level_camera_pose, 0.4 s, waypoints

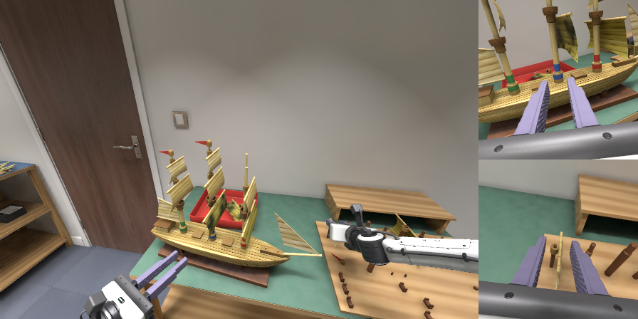R 372 506 541, 16 50 85, 98 0 -18, 39. L -176 476 362, 54 9 84, 84 0 -54, 30. Base. Camera 621, 0 40 92, 100 0 0
R593627385516550585598500482039 L456619341554509584584500446030 B500500500

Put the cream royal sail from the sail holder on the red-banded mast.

R594633391
